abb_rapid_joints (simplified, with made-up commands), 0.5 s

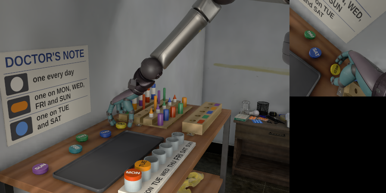R joints 46 86 38 76 50 -17 -97, 645 -179 19, 0 0 -100, 99 -14 0, 52, tips 15 13 124, 24 80 125, 7 80 125, -10 40 66, -21 39 60. Torso joints 804. Base. Camera 320 747 362, 24 -94 -24, -97 -25 0
MoveAbsJ [45.6,85.8,38.5,75.8,50.1,-17.4,-97.0], v10, fine, tool0;
g_MoveTo 52.4;
Set_thumb [15.1,12.9,123.8];
Set_index [23.8,80.0,125.1];
Set_middle [6.7,80.4,125.3];
Set_ring [-9.7,40.4,65.9];
Set_little [-21.3,39.3,59.8];
Set_torso [804.4];
Set_base [0.0,0.0,0.0];

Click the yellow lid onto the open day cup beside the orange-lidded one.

MoveAbsJ [45.5,85.7,38.4,75.8,50.3,-17.3,-97.0], v10, fine, tool0;
g_MoveTo 40.7;
Set_thumb [15.2,18.9,123.9];
Set_index [23.8,73.7,125.1];
Set_middle [6.7,74.2,125.3];
Set_ring [-9.7,40.6,66.0];
Set_little [-21.1,39.3,59.8];
Set_base [0.1,0.1,0.0];
